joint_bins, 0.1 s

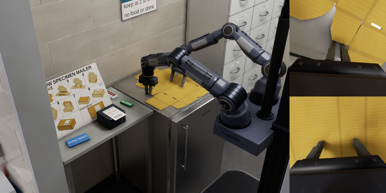R joints -5 67 7 60 -8 53 -77, 613 -25 17, 0 34 -94, 100 1 0, 84. L joints 0 68 2 48 -25 66 -61, 653 197 17, 0 1 -100, -95 -31 0, 14. Torso joints 550. Base. Camera -647 1437 1122, 62 -58 -53, -69 -72 -2

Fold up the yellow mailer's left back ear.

128 128 128 128 128 128 128 195 127 126 128 129 128 130 129 33 128 128 128 128
